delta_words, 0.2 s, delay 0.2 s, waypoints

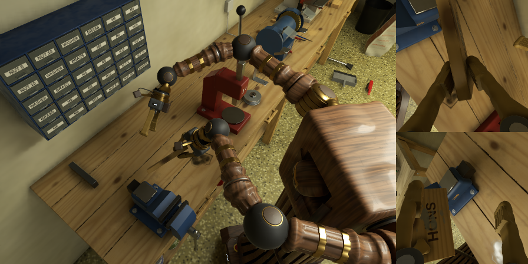R -179 732 595, -35 71 -61, 9 67 73, 100. L -59 739 505, -57 80 19, -54 -54 65, 14. Camera 977, 1 78 63, 100 -1 0

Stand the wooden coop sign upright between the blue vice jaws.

R right 0 tipaway 0 L right 7 up 11 near 62 tipnear 17 ccw 10 tipright 8 close 14
